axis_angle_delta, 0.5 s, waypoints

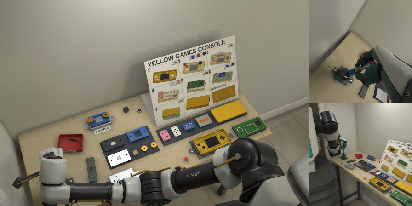R 563 -428 939, 0 0 -100, 25 -97 0, 9, tips 15 34 124, 24 58 126, 6 58 125, -10 43 56, -22 42 51. Base. Camera 361 111 1993, -16 -57 -80, -97 22 4

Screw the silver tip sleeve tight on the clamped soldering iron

position: -0.1 0.0 -0.1; rotation: 0.00 0.01 1.00 33.4; gripper: 2.6; thumb: 0.0 -0.7 0.0; index: 0.0 1.1 -0.1; middle: 0.0 0.9 0.0; ring: 0.0 -0.1 0.3; little: 0.0 -0.1 0.2
base: 0.0 0.0 0.0
